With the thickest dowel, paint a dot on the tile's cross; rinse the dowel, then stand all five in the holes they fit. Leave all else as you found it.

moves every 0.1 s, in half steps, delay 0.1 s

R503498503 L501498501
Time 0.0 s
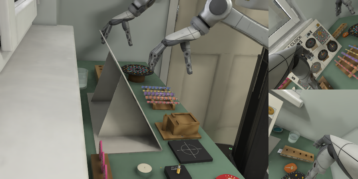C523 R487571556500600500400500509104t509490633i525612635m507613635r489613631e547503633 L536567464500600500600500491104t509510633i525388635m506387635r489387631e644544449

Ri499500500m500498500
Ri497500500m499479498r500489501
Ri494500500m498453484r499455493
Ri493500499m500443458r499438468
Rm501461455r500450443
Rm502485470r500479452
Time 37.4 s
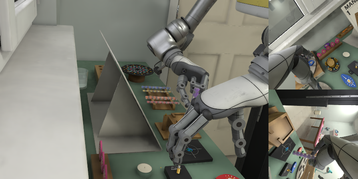C523 R547578425493553416600503493003t516536634i518563635m507549568r489546561e555558548 L537567350500600500599500515104t509510633i525388635m506387635r489387631e645544361

R450460603t497511497e477470582
R449466607t497511497e484466583
R449470610t497511497
R449474610t497511497
R450476612t497511496
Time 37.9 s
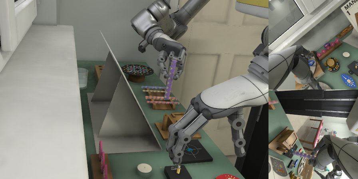C523 R534568453493553415600502494003t516536634i518563635m507549568r489546561e551550571 L537567350500600500599500515104t509510633i525388635m506387635r489387631e645544361

R452478613t497511496
R452482613500502500500t497511496
R450484614500504500500t497511497
R450484612500512500500t497511497
R450484612500524500500t497511497
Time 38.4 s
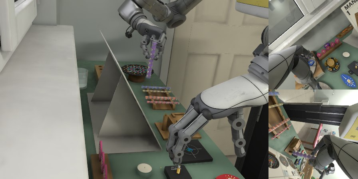C523 R520563483492553416600503492003t516536634i518563635m507549568r489546561e552538592 L537567350500600500599500515104t509510633i525388635m506387635r489387631e645544361

R449486610499536499500t497511497
R446486607499544499500t497511497
R439488600500546500500t498511496
R431492592500550500500t498511496
R419496578500552500500t498511496
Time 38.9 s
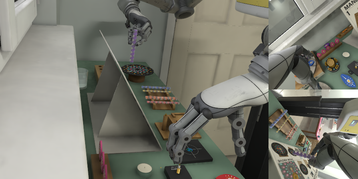C523 R503559512465553423592502460003t516536634i518563635m507549568r489546561e566529610 L537567350500600500599500515104t509510633i525388635m506387635r489387631e645544361

R407502562500554500500t498511497
R395510539501554501500t498511497
R391522515501552501500t498511497
R394530498501550501500t498511497
R404536489500546503500t498511497
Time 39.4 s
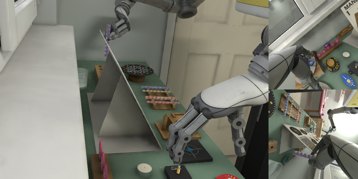C523 R476561527434554448563502422003t516536634i518563635m507549568r489546561e569530610 L537567350500600500599500515104t509510633i525388635m506387635r489387631e645544361

R422538484500538503500t498511497
R436536484500530503500t498511496
R451530487501522501500t498511496
R463524489501514501500t498511497
R479516493501508501500t498510497
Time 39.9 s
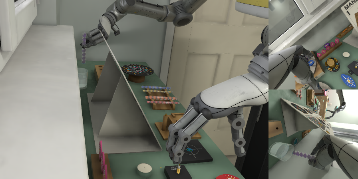C523 R454571525421554471535502406003t516536634i518563635m507549568r489546561e562538599 L537567350500600500599500515104t509510633i525388635m506387635r489387631e645544361

R493508496t498511497
Rt498511497
Rt498511497
Rt498511497
R501498499t498511496
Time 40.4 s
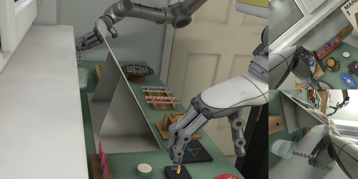C523 R451573524420554474532503405003t516536634i518563635m507549568r489546561e561540596 L537567350500600500599500515104t509510633i525388635m506387635r489387631e645544361

Rt498511496
R501496499t498511497
Rt498511497
Rt498511497
Rt498511497
Rt498511497
R501502501t498511496
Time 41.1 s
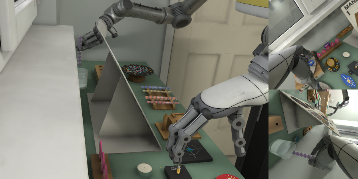C523 R451573524420554474532503405003t516536634i518563635m507549568r489546561e560540596 L537567350500600500599500515104t509510633i525388635m506387635r489387631e645544361

R501516501497500500500t498511496
R504534501496500499500t498511496
R504552501496500499500t498511497
R501560501t498511497
R490554501t498511497
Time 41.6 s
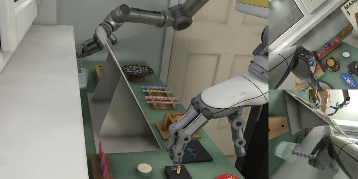C523 R451582524420553473532500405003t516536634i518563635m507549568r489546561e561542594 L537567350500600500599500515104t509510633i525388635m506387635r489387631e645544361

R483540500t498511497
R493520490t498511497
R511506480t498511497
R525498489t498511496
R531496503t498511496
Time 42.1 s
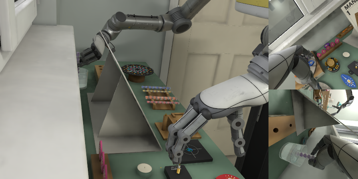C523 R450590521420554472532500405003t516536634i518563635m507549568r489546561e560545589 L537567350500600500599500515104t509510633i525388635m506387635r489387631e645544361

R523498520t498511496
R508498528t498511497
R490498527t498511497
R477498517t498511497
R473498499t498511497
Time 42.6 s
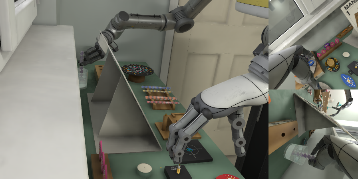C523 R452589527420553473532500405003t516536634i518563635m507549568r489546561e563544593 L537567350500600500599500515104t509510633i525388635m506387635r489387631e645544361

R479498482t498511497
R496498473t498511497
R514498472t498511496
R527496487t499511496
R531496503t498511496
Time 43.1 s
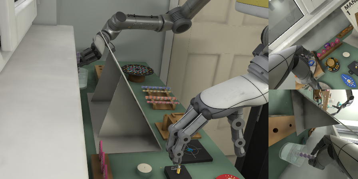C523 R450589521420554473532500405003t516536634i518563635m507549568r489546561e560545590 L537567350500600500599500515104t509510633i525388635m506387635r489387631e645544361

R523500520t498511497
R508500528t498511497
R490500527t499511497
R477498517t499511497
R473498499t499511497
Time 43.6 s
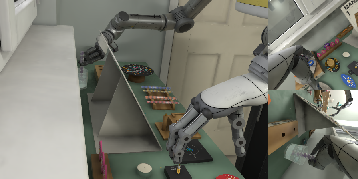C523 R452589527420553473532500405003t516536634i518563635m507549568r489546561e563544593 L537567350500600500599500515104t509510633i525388635m506387635r489387631e645544361

R479498482t499511497
R496496473t499511497
R516496473t499511496
R527498487t499511496
R531498503t499511497
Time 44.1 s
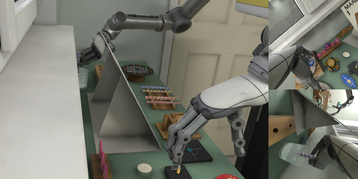C523 R450589521420554473532500405003t516537634i518563635m507549568r489546561e560545590 L537567350500600500599500515104t509510633i525388635m506387635r489387631e645544361

R523498520t499510497
R508498528t499511497
R491500525t499511497
R479498516t499511497
R484484499t499511497
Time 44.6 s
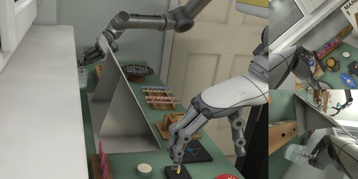C523 R452589527420553473532500405003t516536634i518563635m507549568r489546561e563544593 L537567350500600500599500515104t509510633i525388635m506387635r489387631e645544361

R499470482t499511497
R506454486t499511496
R506442494t499511496
R503438500t499511497
R501442507500502500500t499510497
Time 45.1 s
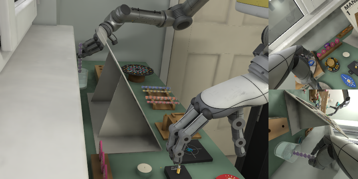C523 R451579524420554473532500405003t516537634i518563635m507549568r489546561e561542595 L537567350500600500599500515104t509510633i525388635m506387635r489387631e645544361

R508458531503506494500t499511497
R515474561504512490500t499511497
R524488589504518484500t499511497
R529500606507520482500t499511497
R529512615507522482500t499511496
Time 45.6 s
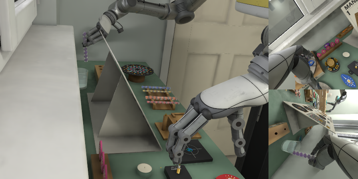C523 R455571540423562483522501402003t516536634i518563635m507549568r489546561e565535604 L537567350500600500599500515104t509510633i525388635m506387635r489387631e645544361

R528522610507522482500t499511496
R521530595507520482500t499511497
R517532576507518484500t499510497
R513532552506512489500t499511497
R507528530503508494500t499511497
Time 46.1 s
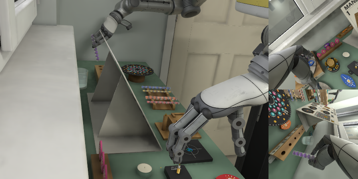C523 R461579566433574501504505400003t516536634i518563635m507549568r489546561e574528613 L537567350500600500599500515104t509510633i525388635m506387635r489387631e645544361

R504518513501504496500t499511497
R503506503t499511497
Rt499511496
Rt499511496
R503498500t499511497
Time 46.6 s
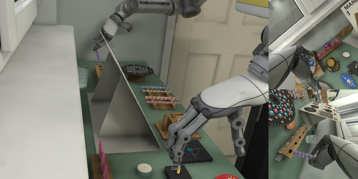C523 R461583569435576503502506400003t516537634i518563635m507549568r489546561e575528613 L537567350500600500599500515104t509510633i525388635m506387635r489387631e645544361

R506506500499502501500t499511497
R508516503496502501500t499511497
R508518503t499511497
R506514503t499511497
R501508499t499511496
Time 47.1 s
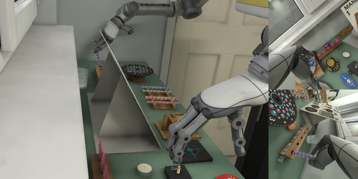C523 R463586569434575502501504400003t516536634i518563635m507549568r489546561e576530613 L537567350500600500599500515104t509510633i525388635m506387635r489387631e645544361

R500504497t499511496
R499502499t499511497
R499500499t499511497
R501500499499500504500t499511497
R506500500499500510500t499511497
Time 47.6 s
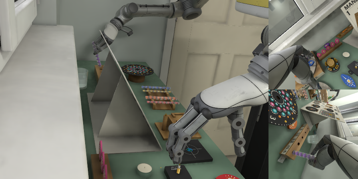C523 R462587569434575502501504400003t516536634i518563635m507549568r489546561e575531612 L537567350500600500599500515104t509510633i525388635m506387635r489387631e645544361

R511500503499500516500t499511497
R518498504497500520500t499511496
R524500504494500523500t499511496
R524500504494500523500t499511497
R521504504496500524500t499511497
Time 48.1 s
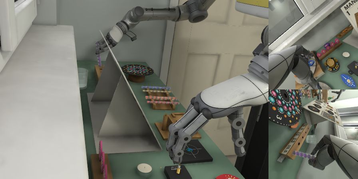C523 R465587570423564500501501400003t516537634i518563635m507549568r489546561e584533612 L537567350500600500599500515104t509510633i525388635m506387635r489387631e645544361

R518502504496500521500t499511497
R514500503497500514500t500511497
R506500500t500511497
Rt500511497
Rt500511496
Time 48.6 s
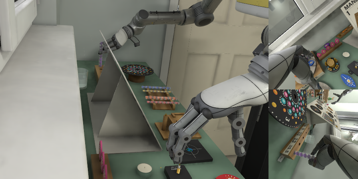C523 R468588570415553498501498400003t516536634i518563635m507549568r489546561e592537610 L537567350500600500599500515104t509510633i525388635m506387635r489387631e645544361

Rt500511496
Rt500511497
Rt500510497
R504498501t500511497
Rt500511497
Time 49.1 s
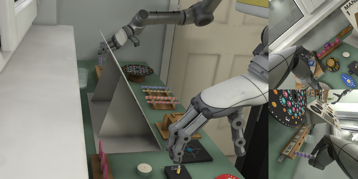C523 R468588570415553498501498400003t516536634i518563635m507549568r489546561e592537610 L537567350500600500599500515104t509510633i525388635m506387635r489387631e645544361

Rt500511497
Rt500511497
Rt500511497
R501504499t500511496
R501514499t500511496
R503520500t500511497
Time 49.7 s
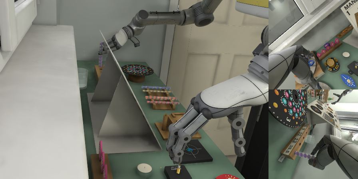C523 R468589570415553498501498400003t516537634i518563635m507549568r489546561e592537610 L537567350500600500599500515104t509510633i525388635m506387635r489387631e645544361

R503522500t500510497
R503520500t500505499i500495499
R501516501t500500499i500500501
R501510501t500499500i500501500
hold
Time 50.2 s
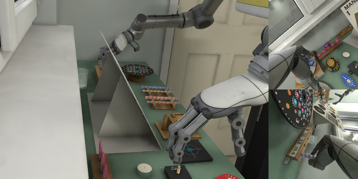C523 R468594570415553498501498400005t516536634i518565636m507549568r489546561e592540608 L537567350500600500599500515104t509510633i525388635m506387635r489387631e645544361

Rt500499500i500500499
Rt500499500i500501500
Rt500498500i500503500
Ri500502500
Ri499502500m500500502r500499503
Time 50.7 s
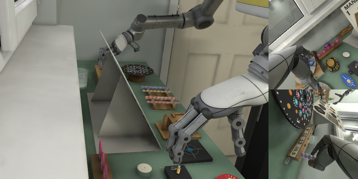C523 R468595570415553498501498400008t516533634i518567635m507549568r489546561e591540608 L537567350500600500599500515104t509510633i525388635m506387635r489387631e645544361

R503498500i499502500m500500505r500499506
R511496500m500500506r500499506
R524494499500500497500t500499500m500497506r500499506
R534492494501500484500m499498505r500498505
R540494486503498472500m499499504
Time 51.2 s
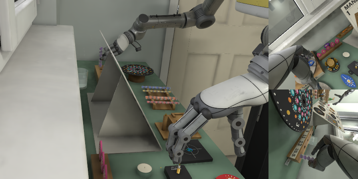C523 R472594570417555498501498400009t516532634i517569635m507546576r489545569e593539608 L537567350500600500599500515104t509510633i525388635m506387635r489387631e645544361

R545494463501496459500
R554494441503494449500m500501502
R564494422503494443500m500501502
R571498410504496442500
R571500404503496443500e452510483
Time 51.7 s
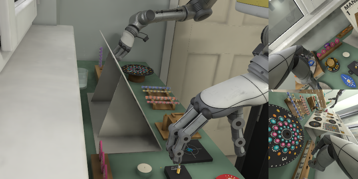C523 R487594556448585498505500400010t516532634i517569636m507547580r489543571e589531615 L537567350500600500599500515104t509510633i525388635m506387635r489387631e645544361

R569500403502496445500e446518474
R572504400503494446500e441522469
R572506400503494446500e438524460
R571506401503496446500e438528452
R569508400503496446500e441532443
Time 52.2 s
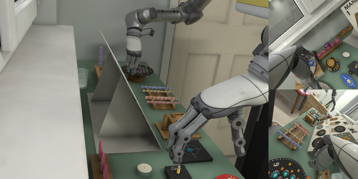C523 R508596530495600501508501400010t516532634i517569636m507547580r489543571e576536608 L537567350500600500599500515104t509510633i525388635m506387635r489387631e645544361

R569512400502494448500e444536435
R571512401500494446500e449538429
R564514411502496451500
R554514424501496456500
R543514444500498466500
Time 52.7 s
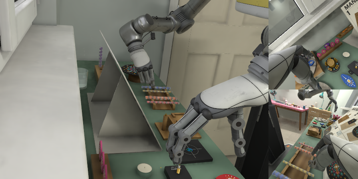C523 R528600505540591505513500401010t516532634i517569636m507547580r489543571e562545591 L537567350500600500599500515104t509510633i525388635m506387635r489387631e645544361

R528512463500498475500
R516506482
hold
hold
hold
R501500501
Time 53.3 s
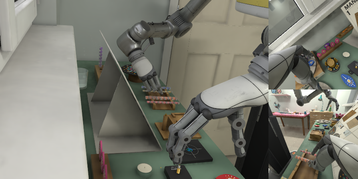C523 R534602498554584506514498401010t516532634i517569636m507547580r489543571e559549582 L537567350500600500599500515104t509510633i525388635m506387635r489387631e645544361

hold
R500502503
hold
hold
hold
R501512501500502500500
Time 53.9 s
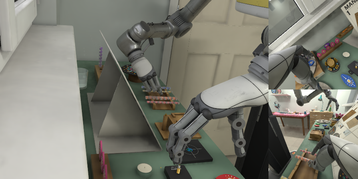C523 R534602498554584506514498401010t516532634i517569636m507547580r489543571e559549582 L537567350500600500599500515104t509510633i525388635m506387635r489387631e645544361

R500524503
R500526503
R501524501i500498500
R501518501500500500500t501503501i500495500
R503512500i500495500
